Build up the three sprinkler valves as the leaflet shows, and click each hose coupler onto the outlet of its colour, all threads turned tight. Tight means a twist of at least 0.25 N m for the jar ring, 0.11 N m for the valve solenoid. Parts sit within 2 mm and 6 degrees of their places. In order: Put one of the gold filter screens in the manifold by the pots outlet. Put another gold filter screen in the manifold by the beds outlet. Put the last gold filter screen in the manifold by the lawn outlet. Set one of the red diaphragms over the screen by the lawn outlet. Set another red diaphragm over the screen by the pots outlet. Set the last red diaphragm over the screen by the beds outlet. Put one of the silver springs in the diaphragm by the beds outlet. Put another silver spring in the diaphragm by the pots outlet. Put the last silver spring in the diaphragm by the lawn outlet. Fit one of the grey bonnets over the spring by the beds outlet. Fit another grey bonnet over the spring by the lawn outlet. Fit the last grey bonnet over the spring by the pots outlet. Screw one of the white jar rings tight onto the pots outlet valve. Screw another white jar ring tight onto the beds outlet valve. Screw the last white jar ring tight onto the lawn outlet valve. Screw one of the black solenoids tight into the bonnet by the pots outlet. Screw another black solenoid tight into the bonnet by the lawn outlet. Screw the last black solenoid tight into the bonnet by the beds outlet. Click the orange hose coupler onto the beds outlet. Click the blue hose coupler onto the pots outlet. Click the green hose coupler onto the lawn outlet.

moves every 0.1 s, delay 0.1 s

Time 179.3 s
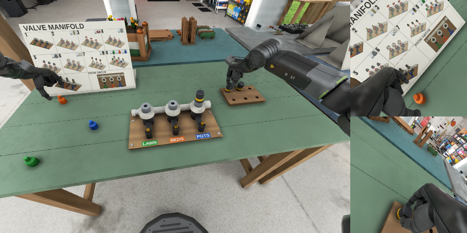C549 R566597387500600500490500600014t515526625i515565626m506543574r490540566l478539559e606552293 L370595368500600500489500401045t516494625i515412625m507457574r490460566l479460559e376551267 E494541

R499494498t501515496m500500497l501500497
R498485497500499501500t501515496i502485496m500500497r500500497
R488478493500497501500m500500497r500500497l500500498
R474476485500494500500m500500497l500500498
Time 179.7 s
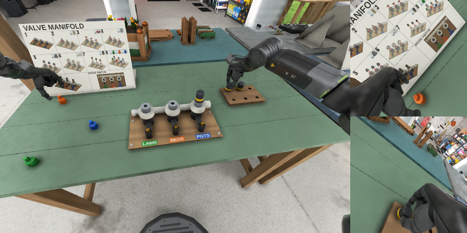C549 R565595387500600500490500599012t515526624i515564625m507544571r490540563l479539556e606551293 L370595368500600500489500401045t516494625i515412625m507457574r490460566l479460559e375551267 E494541

R461476478500491500500t502515496m500500497r500500497l500501498
R454476474500490500500
R452477473500489500500m500500497r500501497l500501498
R451478473500488500500
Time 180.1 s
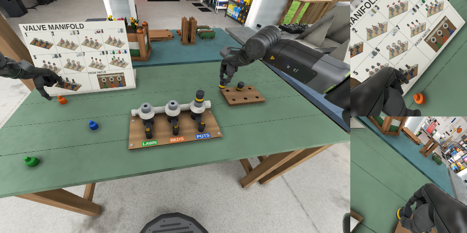C549 R548585378500600500477500597012t515527624i515564626m507544567r490540559l479540554e605547295 L370595368500600500489500401045t516494625i515412625m507457574r490460566l479460559e376551267 E494541

R453479474499487500500m500500497r500501498l500501498
R452478474499486500500
R452479473500486500500e483487510
R452481472500487501500m500501499r499501499
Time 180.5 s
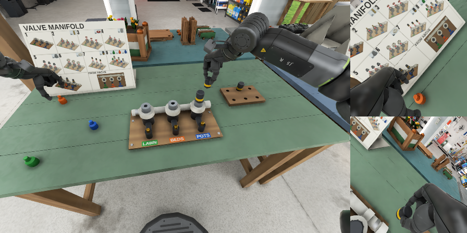C549 R531577369500600500462500592012t515527624i515564626m507544564r490541557l478541552e601544297 L370595368500600500489500401045t516494625i515412625m507457574r490460566l479460559e376551267 E494541

R451484472500487501500
R450488472499486500500
R450492473500486500500
R449495472500487501500
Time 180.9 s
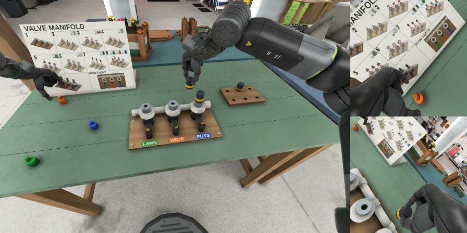C549 R508571357500600500443501582013t515527624i515564626m507545563r490542556l478542551e590540303 L370595368500600500489500401045t516494625i515412625m507457574r490460566l479460559e376551268 E494541

R449497471500487501500
R450498471500488500500
R451499472500489500500
R453499474500490501500
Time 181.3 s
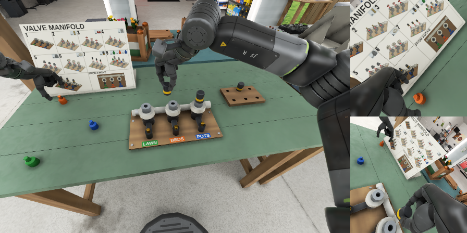C549 R486570345500600500429500570013t515527624i515564626m507545563r490542556l478542551e577538308 L370595368500600500489500401045t516494625i515412625m507457574r490460566l479460559e376551268 E494541

R463502479500492501500
R478507486
R491509493500498500500
hold
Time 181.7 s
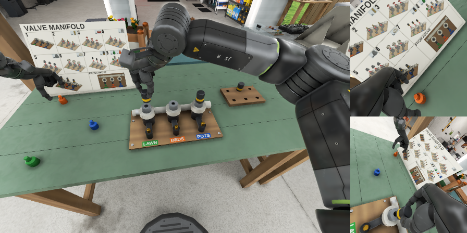C549 R473572338500600500423500564013t515527624i515564626m507545563r490542556l478542551e569538310 L370595368500600500489500401045t516494625i515412625m507457574r490460566l479460559e376551268 E494541

hold
hold
hold
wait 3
R502499499
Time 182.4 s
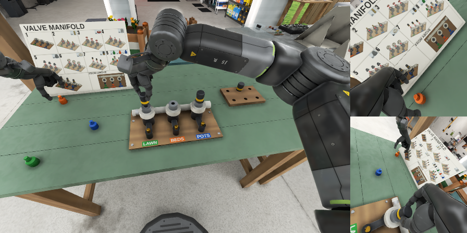C549 R473573338500600500422500563013t515527624i515564626m507545563r490542556l478542551e569539310 L370595368500600500489500401045t516494625i515412625m507457574r490460566l479460559e376551268 E494541

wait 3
R501502499501500501500
R501505500
R501507500
R501505500501503500500
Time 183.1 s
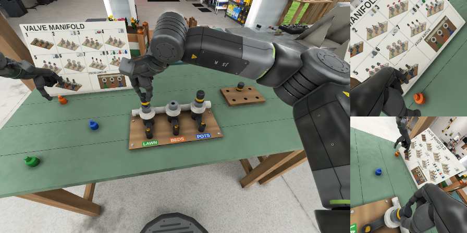C549 R473575338499600500422499563013t515527624i515564626m507545563r490542556l478542551e569541310 L370595368500600500489500401045t516494625i515412625m507457574r490460566l479460559e376551268 E494541

R501503499501518500500
R501500499500536500500
R502500499500545500500
R502500500500547500500
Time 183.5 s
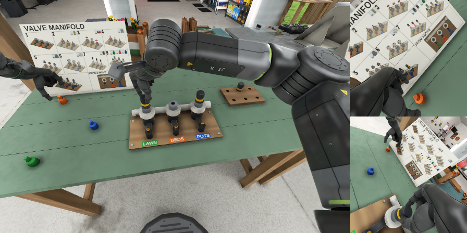C549 R473577338500600501447499585013t515527624i515564626m507545563r490542556l478542551e564536311 L370595368500600500489500401045t516494625i515412625m507457574r490460566l479460559e376551268 E494541

R502500499500547500500
R502500499500545500500
R502500499501528500500
R502499499500511500500
